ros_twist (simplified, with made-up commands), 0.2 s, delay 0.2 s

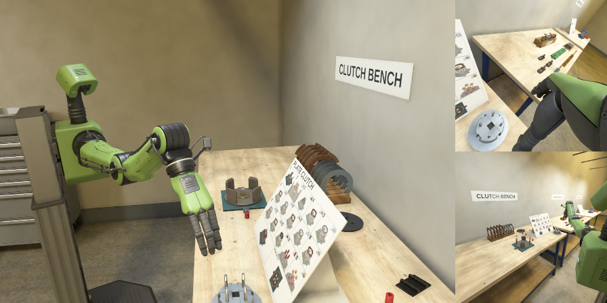R 248 -835 248, 13 7 -99, -7 -99 -8, 96, tips 15 -12 123, 21 104 125, 4 106 125, -12 107 122. Base. Camera 20 -1437 646, 41 85 -32, 89 -45 -5

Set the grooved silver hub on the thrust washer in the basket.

twist: {linear: {x: 0.000, y: 0.000, z: -0.012}, angular: {x: 0.00, y: 0.00, z: 0.00}}
gripper: {position: 0.096}
thumb: {thumb_x: 0.000, thumb_y: 0.000, thumb_z: 0.000}
index: {index_x: 0.000, index_y: 0.000, index_z: 0.000}
middle: {middle_x: 0.000, middle_y: 0.000, middle_z: 0.000}
ring: {ring_x: 0.000, ring_y: 0.000, ring_z: 0.000}
cmd_vel: {linear: {x: 0.000, y: 0.000}, angular: {z: 0.00}}
